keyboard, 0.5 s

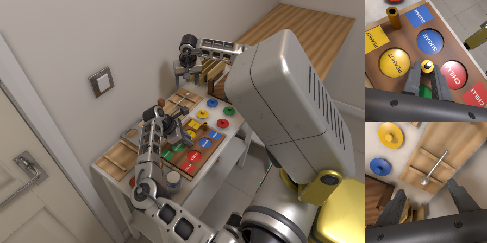R 8 633 839, -3 98 20, -99 0 -16, 72. L 16 733 590, 60 79 10, 16 1 -99, 18. Base. Camera 777, -1 72 69, 100 2 0

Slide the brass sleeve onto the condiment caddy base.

L> z18
